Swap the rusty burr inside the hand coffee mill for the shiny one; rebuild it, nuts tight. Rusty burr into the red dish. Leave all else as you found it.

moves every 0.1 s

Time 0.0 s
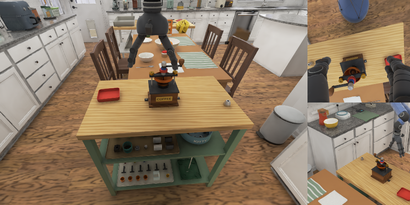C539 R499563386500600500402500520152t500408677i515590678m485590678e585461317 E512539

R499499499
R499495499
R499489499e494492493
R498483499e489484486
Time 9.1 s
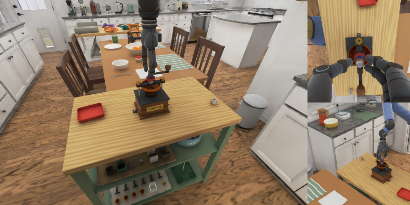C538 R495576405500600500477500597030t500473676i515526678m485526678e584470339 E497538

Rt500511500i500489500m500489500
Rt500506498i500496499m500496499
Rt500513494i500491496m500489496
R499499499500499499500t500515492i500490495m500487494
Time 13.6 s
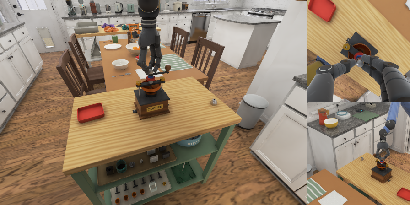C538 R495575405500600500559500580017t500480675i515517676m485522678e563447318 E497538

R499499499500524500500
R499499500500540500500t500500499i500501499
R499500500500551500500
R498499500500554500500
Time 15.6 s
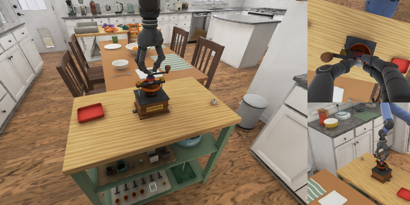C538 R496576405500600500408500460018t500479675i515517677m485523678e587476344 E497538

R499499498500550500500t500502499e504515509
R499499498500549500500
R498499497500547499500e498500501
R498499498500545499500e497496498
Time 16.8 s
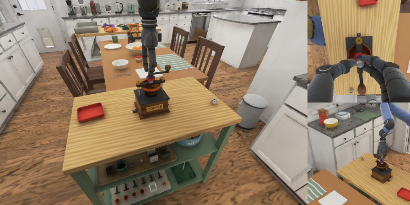C538 R496575405500600500477500597017t500480674i515518676m485523678e588479346 E497538

R499499500500500500500
Rt500497502i500504502m500499500
R499499499500499500500t500495502i500499502m500495500e499498499
R499499499500498500500e497494497
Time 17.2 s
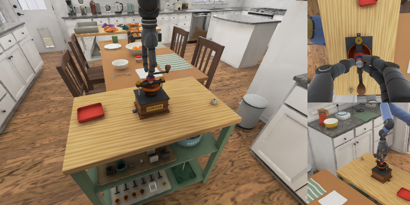C538 R496576405500600500476500597021t500477676i515519678m485520678e587478345 E497538

R499499498500496500500t500504499i500497499m500496499e497494497
R499498498500495500500t500518494i500489495m500488495
R500499499500492500500t500528488i500481492m500479491
R500499499501488500500t500526487i500481492m500477490
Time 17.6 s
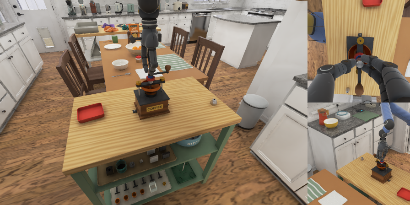C538 R496576405500600500467500594011t500482675i515514676m485518677e586476344 E497538

R500498499501476500500t500523490i500485494m500480492
R500498500500462500500t500523489i500485494m500479491e495492495
R500498500500453500500t500521490i500487495m500480492
R500498500500450500500t500521491m500481493e493487491
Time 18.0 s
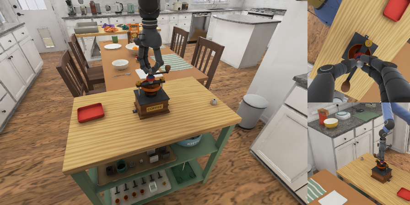C538 R496576405500600500421500562011t500482675i515513676m485518677e585473342 E497538

R500498501500449500500t500519492i500489496m500483493
R499498501500449500500e491487491
R499498501500449500500t500518492i500490496m500484494
R499498501500449500500i500491496m500485494e490487491
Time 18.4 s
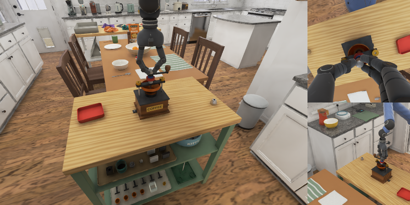C538 R496576405500600500400500491011t500482675i515513676m485518678e582467337 E497538

R499498501500450500500t500517493i500492497m500486495
R498498501500449500500t500516494e488487489
R497498501500448501500
R497498501500447501500t500515494m500486495e487486488
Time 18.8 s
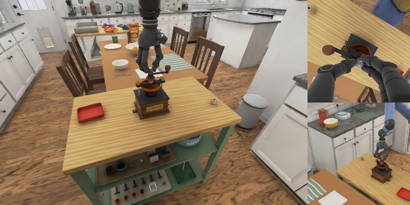C538 R496576406500600499434499425011t500482675i515514676m485518678e578461332 E497538

R497498501500447500500t500515494i500493497m500487495
R497498500501447500500t500513494m500488495
R497498499501447501500t500512495i500493498e486487488
R497498499500447501500i500493498m500489496
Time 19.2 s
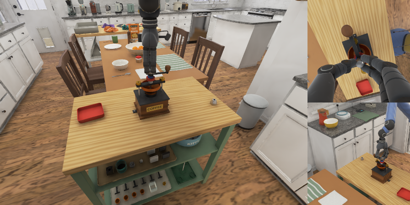C538 R496576406500600500506500400012t500482675i515515677m485518678e571454326 E497538

R496498498500446500500
R496498498500444500500e480487486
R497498498500445500500e479487485
R497498497500446501500
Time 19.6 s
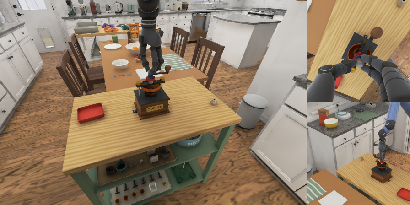C538 R495576406501600500577499436012t500482675i515515677m485518678e563448320 E497538

R498498497500449501500
R498498497500451501500t500511496i500494498e487494492
R498498497500452500500e494498497
R499498497500452500500e499501501
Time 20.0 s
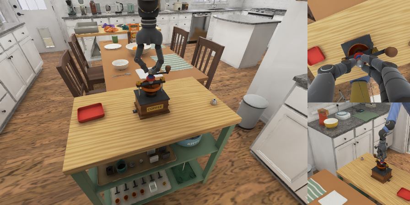C538 R495576406500600500600500504012t500482675i515515677m485518678e558445315 E497538

R499499497500452500500t500510496m500490496e501502502
R499498497500453500500i500495498e501502502
R500498497500452500500t500509496e501501503
R500499498500452500500e500501503
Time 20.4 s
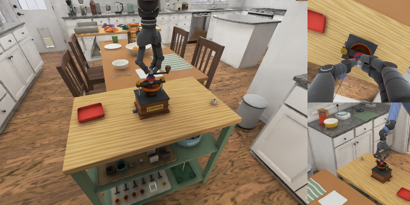C538 R495576405500600500573500568012t500482676i515515677m485518678e558445315 E497538

R500498498499460500500e500502503
R500498498499478500500t500511496i500495498
R500499499500493500500t500512495i500494498m500489496
hold
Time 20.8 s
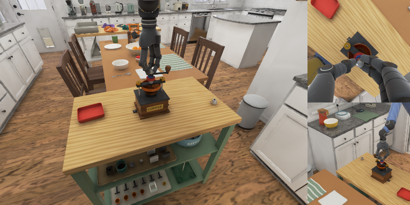C538 R495576405500600500551500586012t500482675i515515677m485518678e558445315 E497538

hold
R499498499500502500500t500507497i500496498m500493497e503504506
R499498499500504500500t500501500i500499500m500499500e507506508
R500499499500505500500t500499500i500501500m500501500e508507510
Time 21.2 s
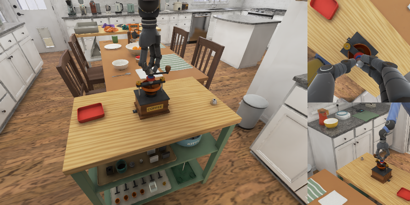C538 R495575405500600500553500584014t500480676i515515677m485519678e560445316 E497538

R499499499500507500500t500498500i500503500m500502500e509508511
R499499499500510499500t500497500i500504500m500504500e511510513
R499499499500516499500t500497500i500504500
R499499499500532500500i500503500
